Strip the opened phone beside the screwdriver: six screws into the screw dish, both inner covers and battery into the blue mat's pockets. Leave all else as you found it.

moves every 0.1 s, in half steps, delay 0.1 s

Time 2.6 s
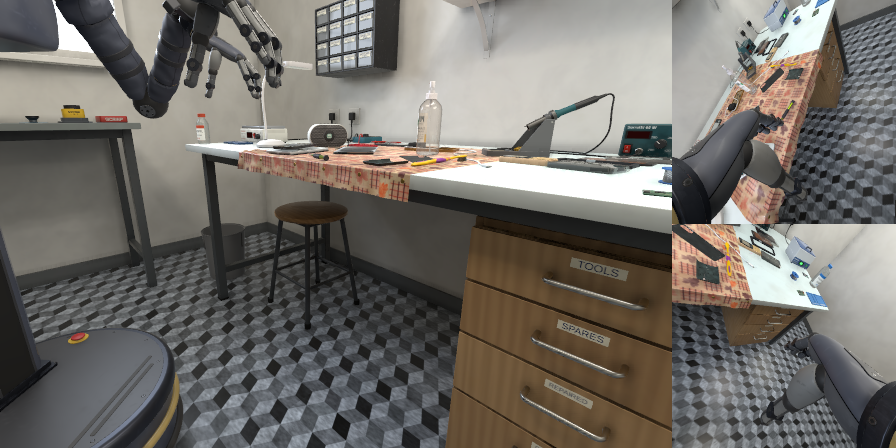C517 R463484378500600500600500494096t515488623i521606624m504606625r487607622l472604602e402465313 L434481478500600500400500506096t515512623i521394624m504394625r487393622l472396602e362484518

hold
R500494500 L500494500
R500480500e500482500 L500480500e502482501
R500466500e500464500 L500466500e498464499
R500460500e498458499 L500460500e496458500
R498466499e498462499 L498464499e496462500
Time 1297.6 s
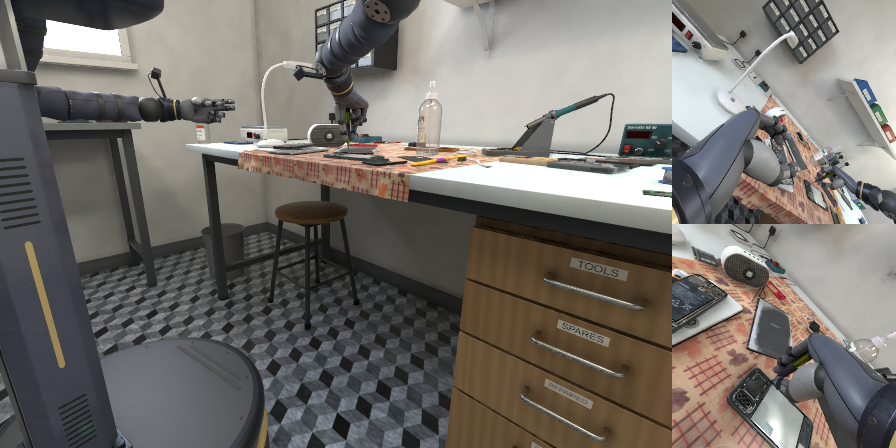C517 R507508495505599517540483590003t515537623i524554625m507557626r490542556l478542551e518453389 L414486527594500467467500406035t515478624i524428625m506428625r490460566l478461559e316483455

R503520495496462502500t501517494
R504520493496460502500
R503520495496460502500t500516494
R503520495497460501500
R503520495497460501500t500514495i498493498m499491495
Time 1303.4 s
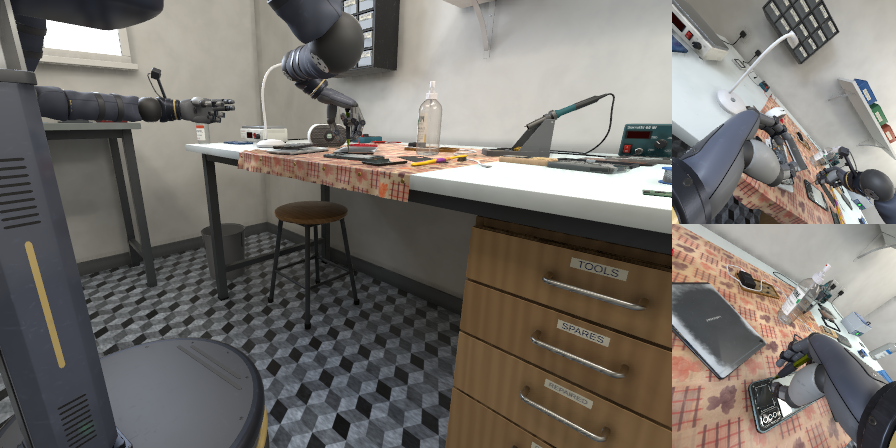C517 R506508495516599506598483514023t515528624i524566625m506566625r490541566l479539560e499467412 L414486528594500467467500406035t515478624i524428625m506428625r490460566l478461559e316483455

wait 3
Rt500503501i500496501m500495500
hold
Rt500504500i500495500m500495500
Rt500505500i500493500m500495500
Rt500505500i500493500m500495500
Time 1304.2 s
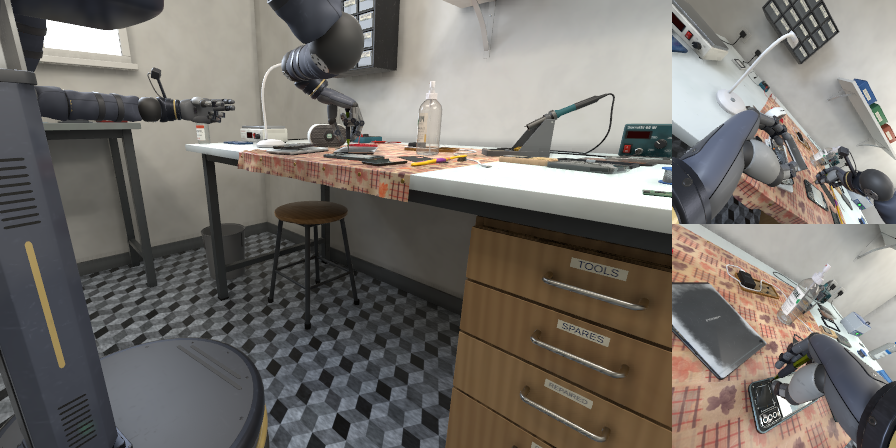C517 R506508495516598506598483514016t515530625i524562626m506561625r490541566l479539560e499467412 L414486527594500467467500406035t515478624i524428625m506428625r490460566l478461559e316483455

Rt500505500
Rt500501499i499497499m500499499
Rt500505498i499496498m500497498l500500499
Rt501509496i498494497m500494497r500500497l501500497
R499518497496494502500t501515494i498491496m500491496
R500518496496488502500t502517494i498490496m500491496r500500497
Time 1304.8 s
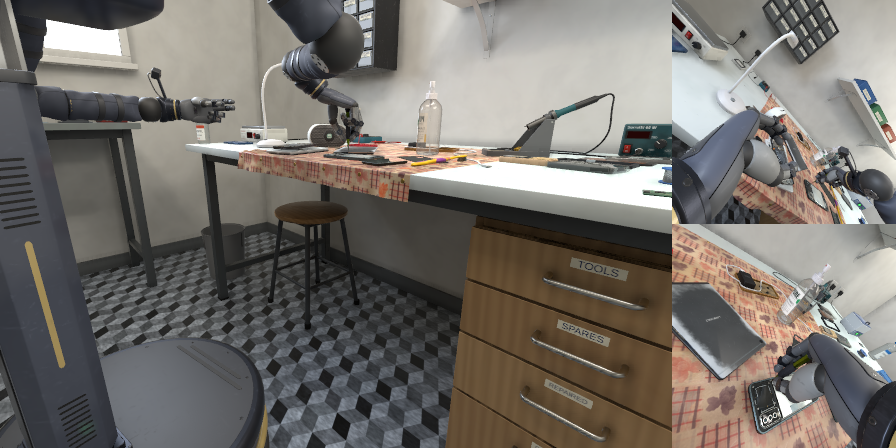C517 R506508495516598506598483514005t515537623i524555625m506558625r490541565l479539559e499467412 L414486528594500467467500406035t515478624i524428625m506428625r490460566l478461559e316483456

R500518496499482502500r500500497l501500498
R500518496499478502500l501500498
R500518496499476502500m499491495r500500497l500500498
R500518496497472501500r500500497l500500498
R500518496496466502500
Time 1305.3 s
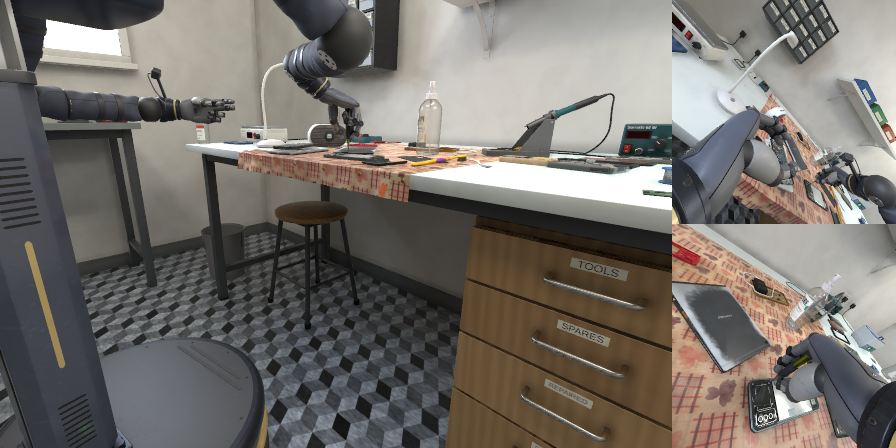C517 R506508495515598509594483530003t516538623i524554625m507557625r490540561l479539555e503466407 L414486527594500467467500406035t515478624i524428625m506428625r490460566l478461559e316483455

R502518494498464503500m499491496r500501497l500501498
R503518492499462502500e529484459
R502520494499460502500e530480460
R502520494497460501500r500501499l500501499
R503518492497460501500
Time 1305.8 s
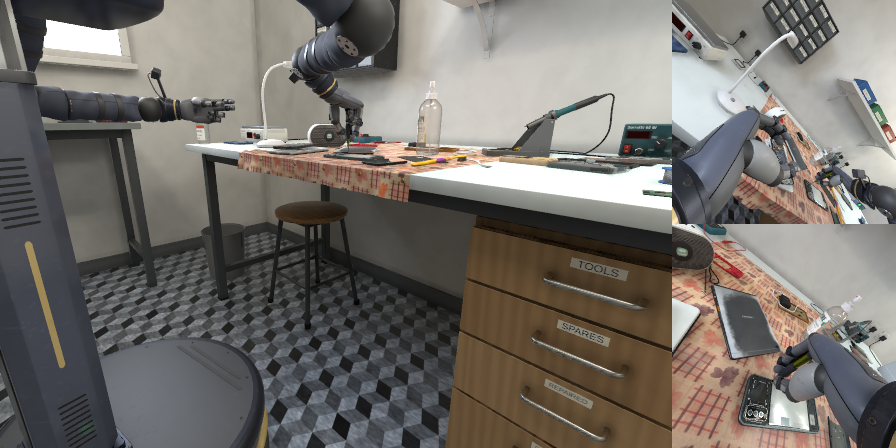C517 R506508495512598513578483560002t516538623i524554625m506556625r490541557l479540552e510462397 L414486527594500467467500406035t515478624i524428625m506428625r490460566l478461559e316483455

R504518493496460502500
R504518493496460502500t500515494r499501499l500501499
R504520493499460502500
R504520493499460502500
R504518493497462501500
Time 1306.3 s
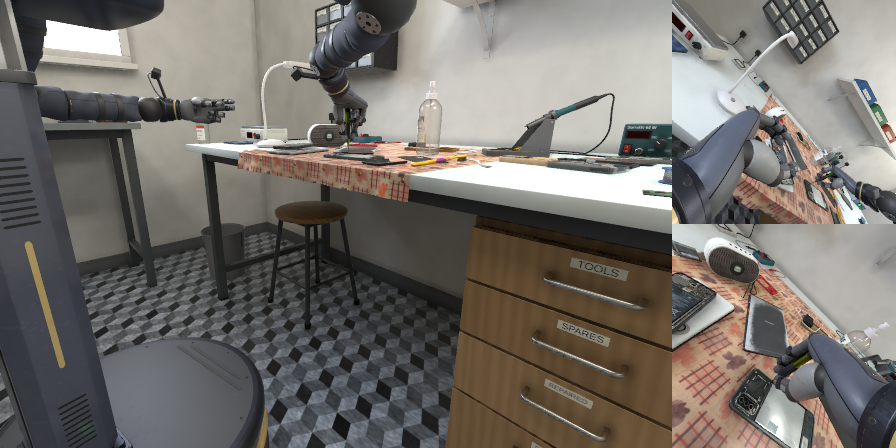C517 R506508495506598517550483585002t516538623i524554625m506556625r490542556l478542551e516456389 L414486528594500467467500406035t515478624i524428625m506428625r490460566l478461559e316483456

R505520496497462501500
R505520496496460502500e519462496
R504520493496460502500e521458501
R503520495497460501500
R503520495497460501500
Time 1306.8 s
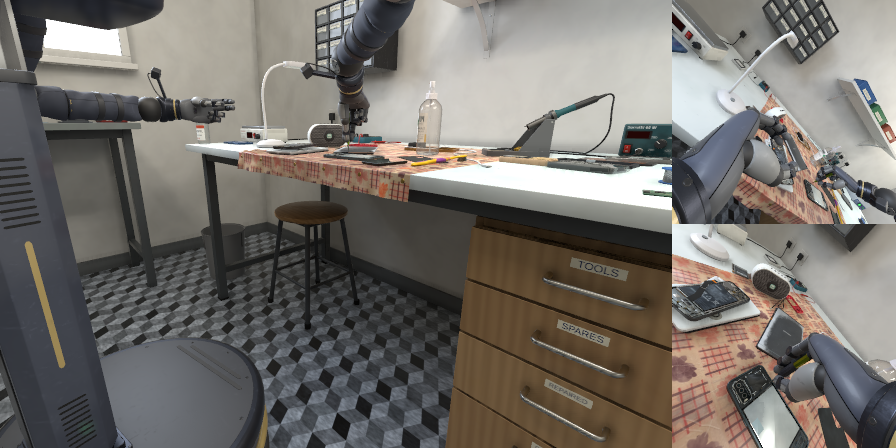C517 R507508494500598517515483597002t516538623i524554625m506556625r490543556l478542551e522446386 L414486527594500467467500406035t515478624i524428625m506428625r490460566l478461559e316483455

R503520495496460502500
R506520494496462502500t499516494i498492497m500490495e510464521
R508520495497464501500e500494514
R505520496496464500500e494516510
R505520496496462500500e489528514
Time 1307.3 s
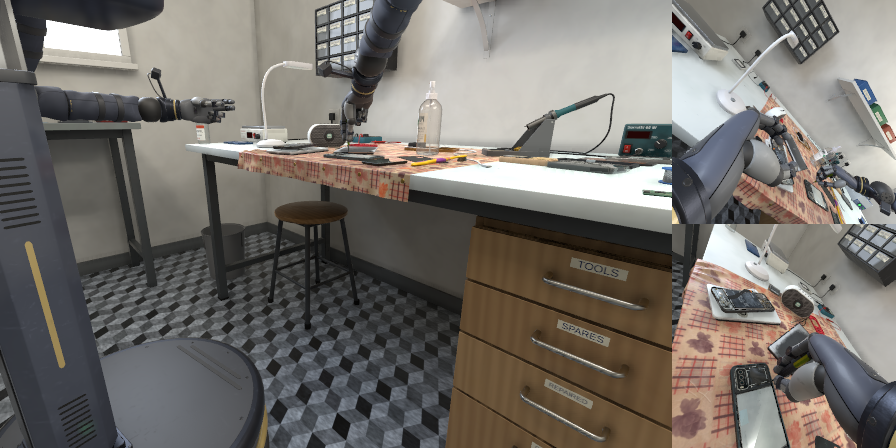C517 R507508494494599516479483596002t516538623i524553625m506556625r490543556l478542551e525436390 L414486528594500467467500406035t515478624i524428625m506428625r490460566l478461559e316483456

R505520496497460501500e486530515
R505520496498462499500
R504520498498464499500
R504518498499468502500
R504518498497472501500
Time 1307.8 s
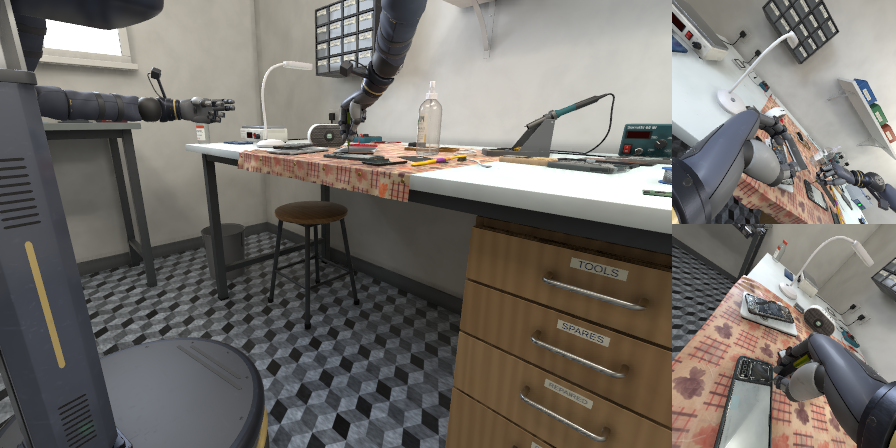C517 R508508494489599513447483583002t516538623i524553625m506556625r490543556l478542551e522442395 L414486527594500467467500406035t515478624i524428625m506428625r490460566l478461559e316483455

R504520498498476499500
R504518498498480499500
R502518497497484501500
R503518499497488501500t499515494i498493497
R501518498
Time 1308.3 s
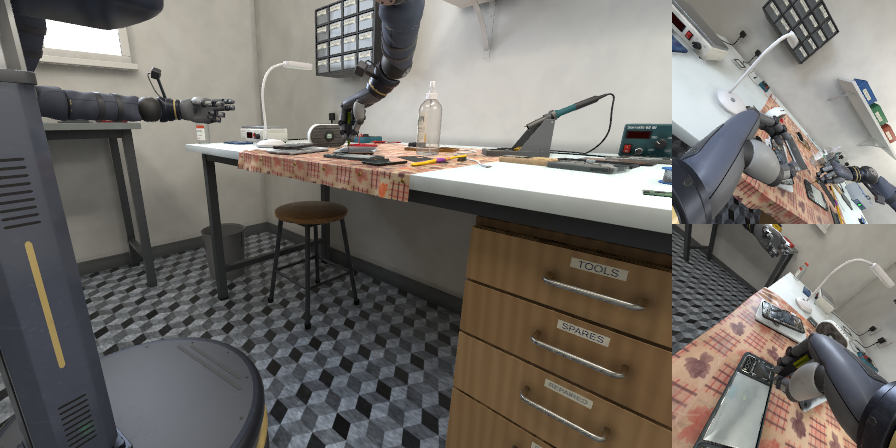C517 R508508494486598510431483570002t516538623i524553625m506556625r490543556l478542551e520444401 L414486527594500467467500406035t515478624i524428625m506428625r490460566l478461559e316483455

R502518497498498499500
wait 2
Rt499514495i498494498m500492496
Rt499506498i499498499m500496498
Rt500499500i500501500m500501500
Rt500498500i500502500m500502500
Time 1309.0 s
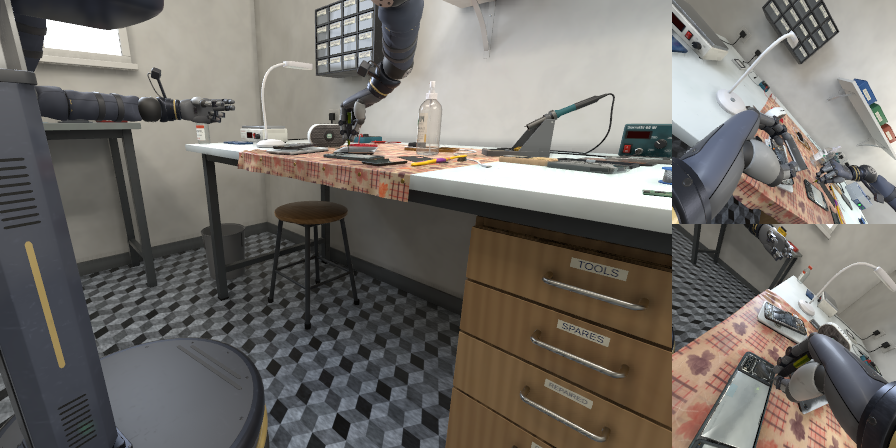C517 R508508494486598510429483568003t516537624i524554625m506557625r490543556l478542551e520444402 L414486527594500467467500406035t515478624i524428625m506428625r490460566l478461559e316483455

Rt500497500i500503500m500503500
Rt500496500i500504500m500504500
Rt499492500i501510500m500507500r500500503l501498502
Rt499494501i500510500r500499504l500499503
Ri499507500r500498507l501498506
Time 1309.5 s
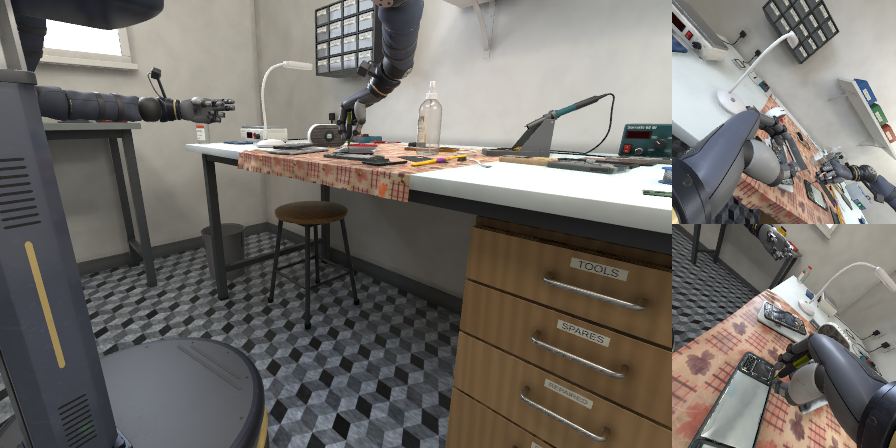C517 R508508494486598510429483568017t516531624i525562625m506564625r490542557l478541552e520444402 L414486528594500467467500406035t515478624i524428625m506428625r490460566l478461559e316483455

Ri499502500l500500504
Rr500501503l500500502
R499520497498516499500r500500502l500500502
R499520497498536499500r500500502
R500520493496546500500e516488460
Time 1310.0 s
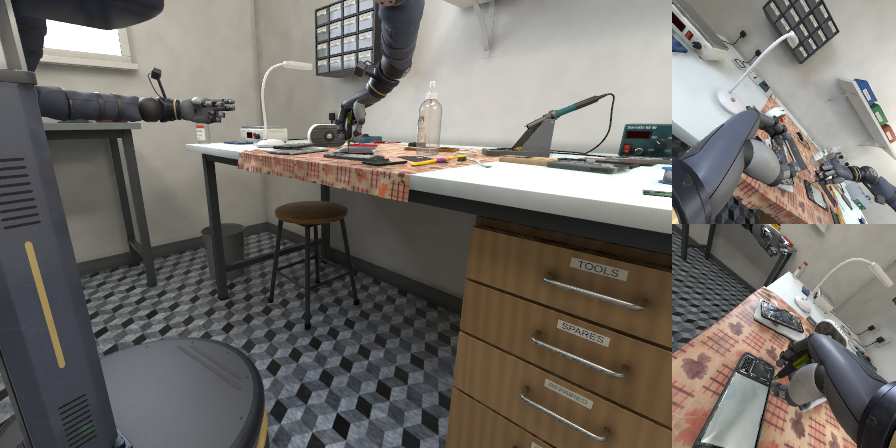C517 R508508495487599512435483574023t515528625i524566625m506566625r490541564l478540557e520444400 L414486528594500467467500406035t515478624i524428625m506428625r490460566l478461559e316483455

R500520493496550500500r500500502l501500501e519472467
R499520494498554499500r500499501e519462474
R499520494499548502500e516462486
R497520493499538502500l500499501e509474497
R497520493497534501500e502498494
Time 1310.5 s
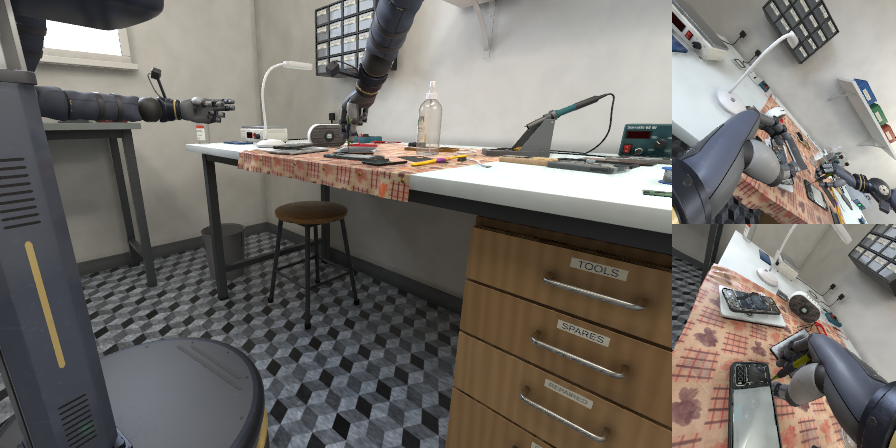C517 R508508495493599516475483595023t515528625i524566625m506566625r490540566l479540559e525435392 L414486527594500467467500406035t515478624i524428625m506428625r490460566l478461559e316483455

R496520495497534501500e494528484
R496520495497534501500e485554479
R498520496497544501500e475574472
R500520496497556501500
R500520496497566501500
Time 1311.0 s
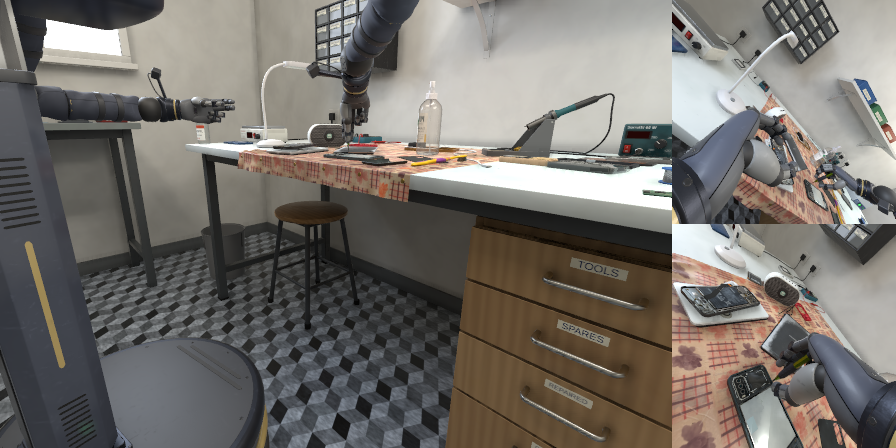C517 R507508494499599517511483598023t515528625i524566625m506566625r490540566l478539559e523443387 L414486527594500467467500406035t515478624i524428625m506428625r490460566l478461559e316483455

R499520497497576501500
R498520499497582501500
R497520501498584499500e449560553
R497520501498584499500e447552568
R499520502497584501500e440546575
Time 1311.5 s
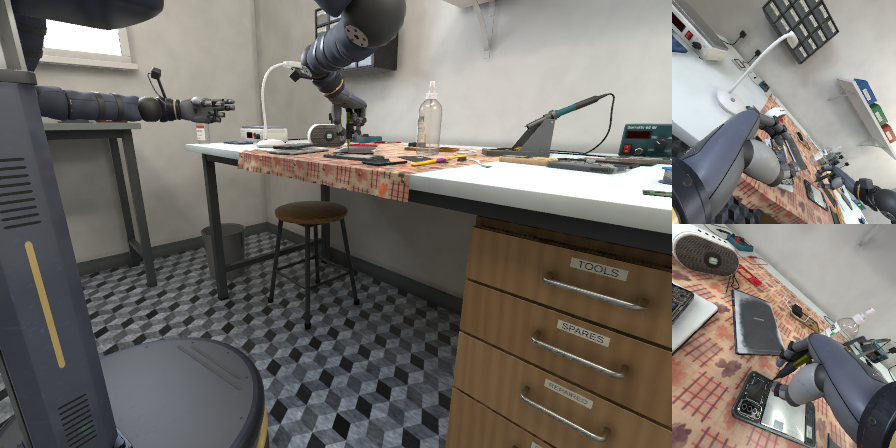C517 R507508495510598515573483566023t515528625i524566625m506566625r490540566l478539559e512460393 L414486527594500467467500406035t515478624i524428625m506428625r490460566l478461559e316483455

R499520502496580502500e439536577
R497518501497566501500
R498518499496546500500
R499518497497524501500
R500518496497508501500
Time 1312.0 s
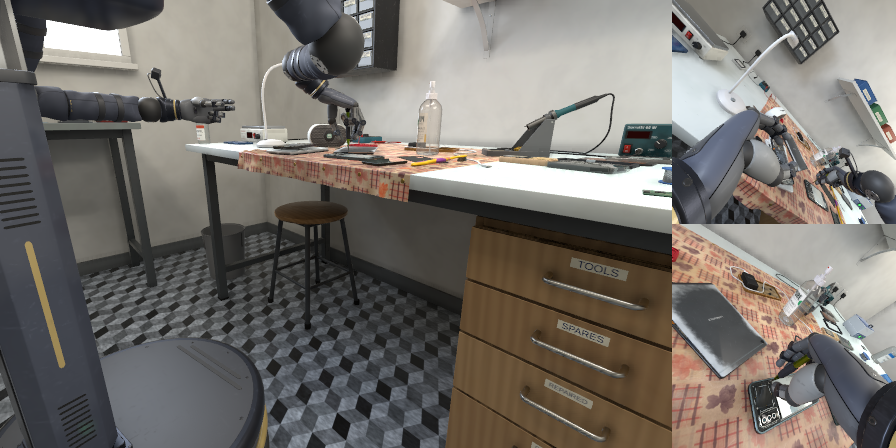C517 R506508496516599506597483515023t515528625i524566625m506566625r490540566l478539559e499468411 L414486528594500467467500406035t515478624i524428625m506428625r490460566l478461559e316483456

hold
hold
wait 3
Rt500506500i500496500m500495500
hold
Ri500496500m500495500
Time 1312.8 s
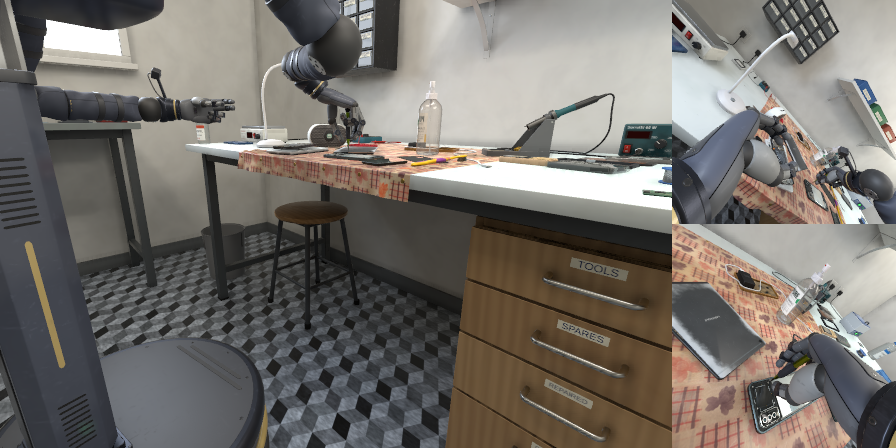C517 R506508495516598506598483513018t515531625i524564625m506564625r490540566l478539559e498468412 L414486527594500467467500406035t515478624i524428625m506428625r490460566l478461559e316483455

Rt500505500i500496500m500495500
Rt500504500i500496500m500495500
Ri500496500m500496500
Rt500501499m500499499
Rt501508497i499498499m500497498r500500499l501500499
Rt501516494i498495498m500493496r500500497l501500497
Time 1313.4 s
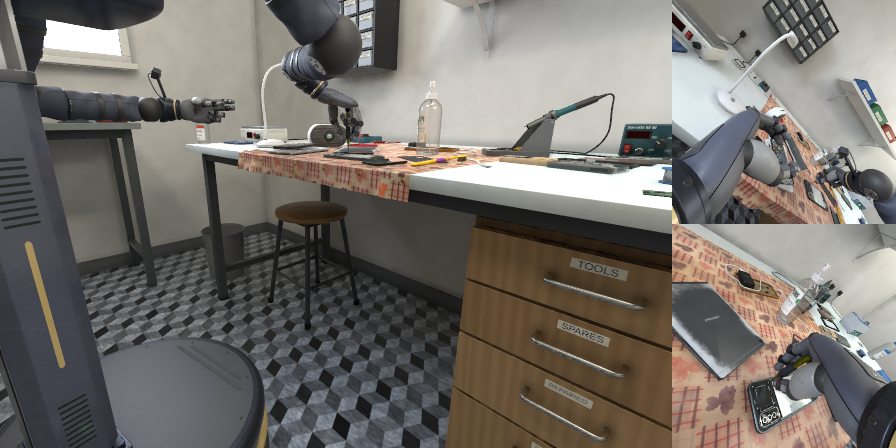C517 R506508495516598506598483514007t515536625i524558625m506558626r490540566l478539559e498468412 L414486528594500467467500406035t515478624i524428625m506428625r490460566l478461559e316483455

Rt502520492i498493497m500491496
R502518497499498502500r500500497
R502518497499492502500r500500497l501501497
R502518497497486501500t501518493
R502518497497482501500r500500497
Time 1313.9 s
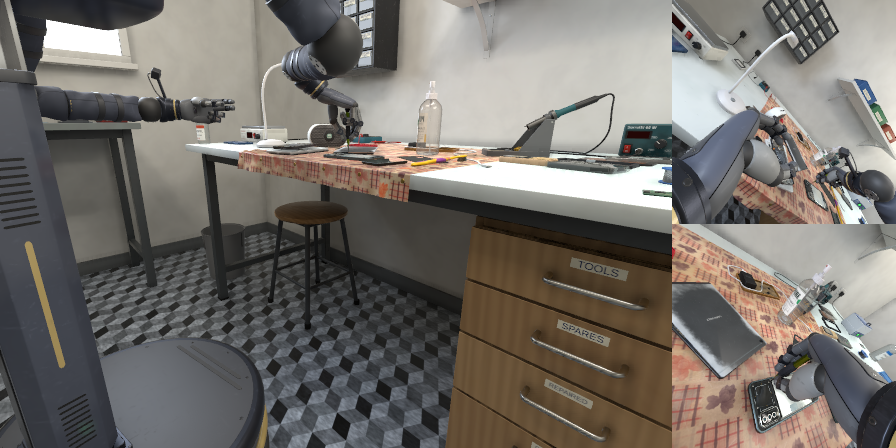C517 R506508495516598507597483516004t516538624i523557625m507557625r490540562l479539556e499468411 L414486528594500467467500406035t515478624i524428625m506428625r490460566l478461559e316483455

R502518497499478502500r500501497l500500498
R502518497499474502500
R503518495497470501500
R503518495497464501500m499491496r500501498l500501498
R503520495499462502500e530484460
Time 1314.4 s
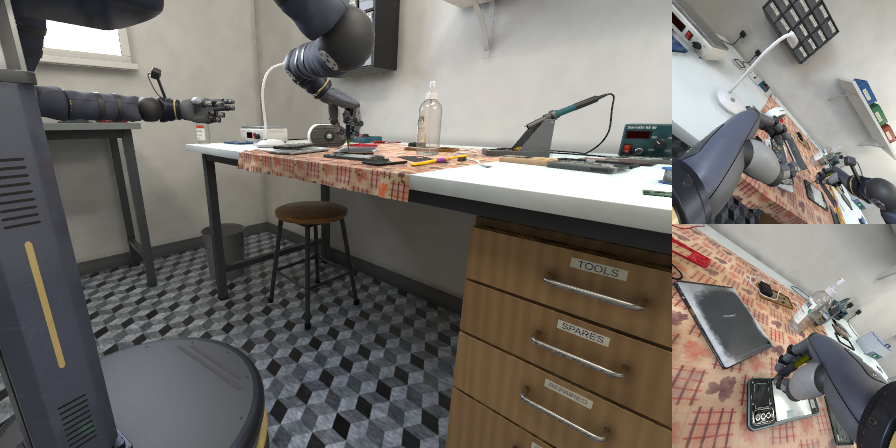C517 R506508495515598510591483537004t515538624i523557625m507557625r490540558l479540553e503467404 L414486527594500467467500406035t515478624i524428625m506428625r490460566l478461559e316483455

R503518495498460503500
R503518495496458502500r500501499l500501499
R503520495497456501500
R503520495499456502500
R503518495499458502500r499502499
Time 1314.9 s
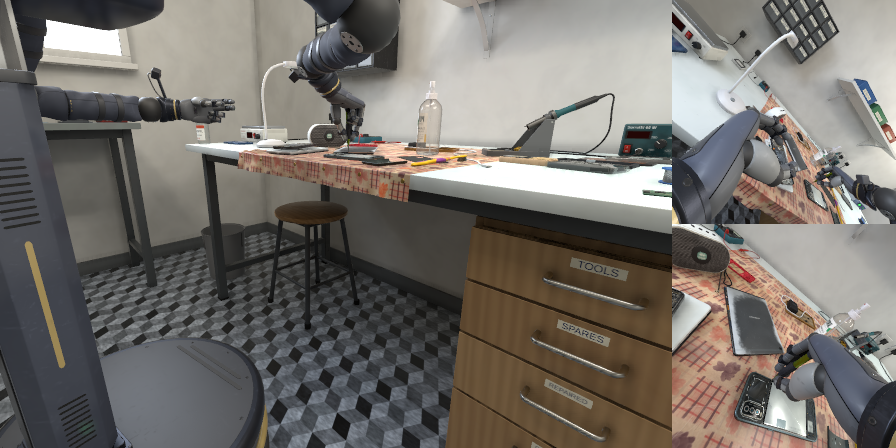C517 R506508495510599514570483569004t515538624i523557624m506556625r490542556l478541551e512461394 L414486528594500467467500406035t515478624i524428625m506428625r490460566l478461559e316483456

R503518495497458501500
R505520496497458501500e522470476
R505520496499458502500e524466482
R503520495499456502500
R503520495496456502500
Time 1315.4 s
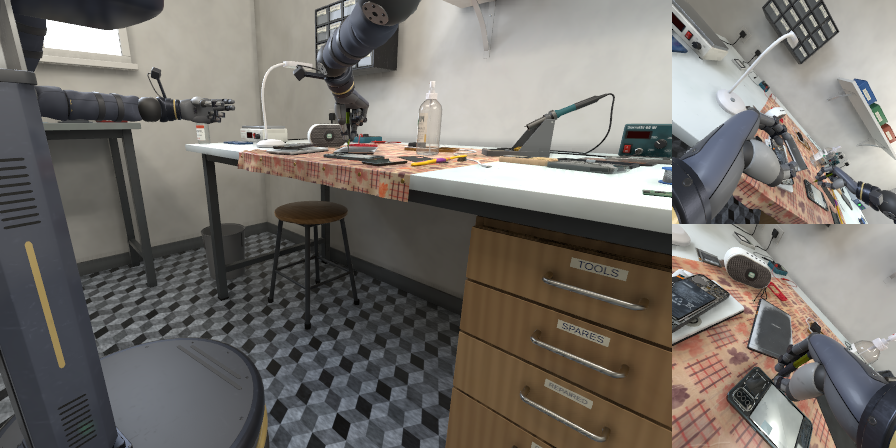C517 R507508494504598517537483591004t515538624i523557624m506556625r490543556l478542551e518453387 L414486527594500467467500406035t515478624i524428625m506428625r490460566l478461559e316483455

R504520498496458502500
R504520498497458501500
R503520495497458501500
R503520495498458503500
R505520496498460503500
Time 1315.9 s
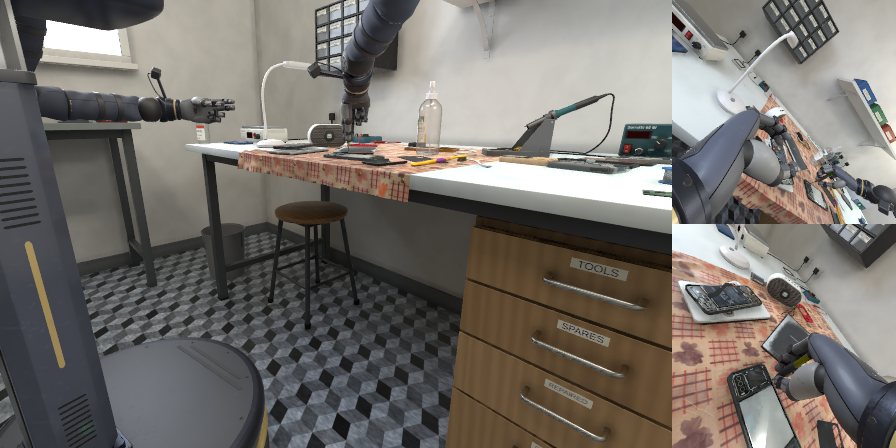C517 R507508494498599517498483599004t515538624i523557624m506556625r490543556l478542551e524441388 L414486527594500467467500406035t515478624i524428625m506428625r490460566l478461559e316483456

R506520499497464501500
R504520498497462498500t500517493
R504520498497458501500
R504520498499458502500
R501520498499460502500
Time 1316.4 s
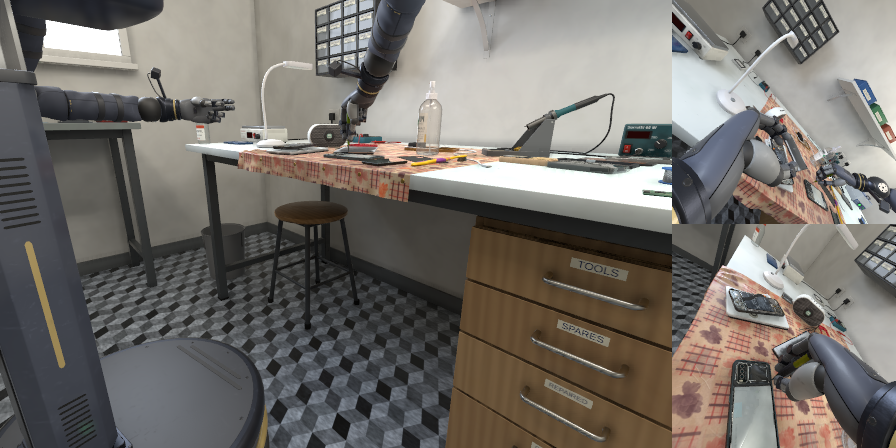C517 R508508494492599514462484591003t516538624i523557624m506556625r490543556l478542551e524438392 L414486527594500467467500406035t515478624i524428625m506428625r490460566l478461559e316483455

R501520498497466501500
R501520498498470499500
R501520498498474499500
R501518498497478501500
R501518498497482501500
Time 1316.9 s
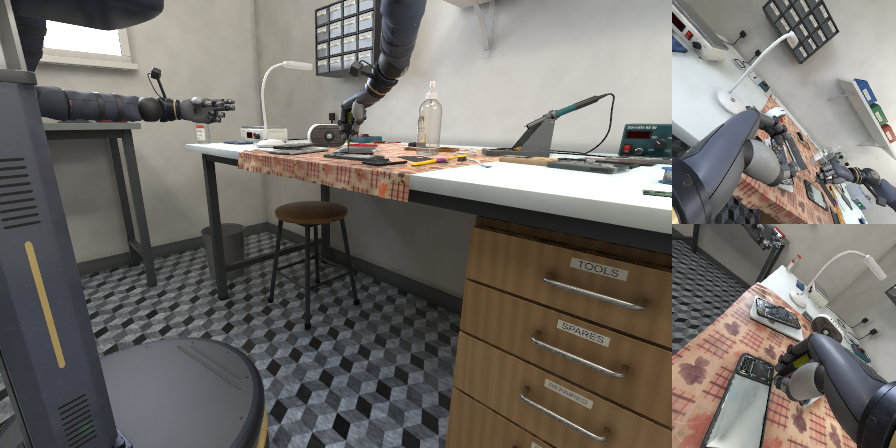C517 R508508494488599512437483575003t515538624i523557624m506556625r490543556l478542551e521443398 L414486527594500467467500406035t515478624i524428625m506428625r490460566l478461559e316483456

R501518498497486501500
hold
hold
hold
Rt499511496i499496498m500495497
Rt500503499i500499499m500499499
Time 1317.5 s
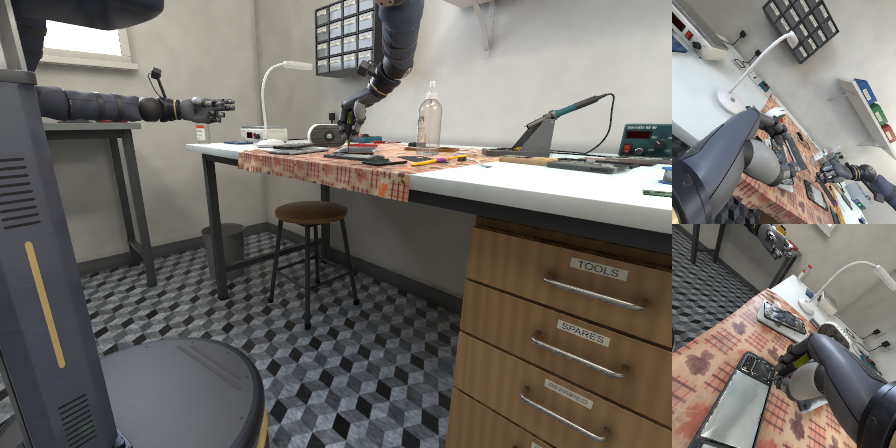C517 R508508495486599510429483569004t515538624i523557624m506556625r490543556l478542551e520443402 L414486527594500467467500406035t515478624i524428625m506428625r490460566l478461559e316483456

Rt500499500i500501500m500501500
Rt500498500i500503500m500502500
Rt500497500i500504500m500503500
Rt500494500i500506500m500506500r500499501l500500501
Rt500493500i500506501m500507500r500498504l500499504
Ri500503501r500499503l501497504
Ri500501501r500498506l500499504
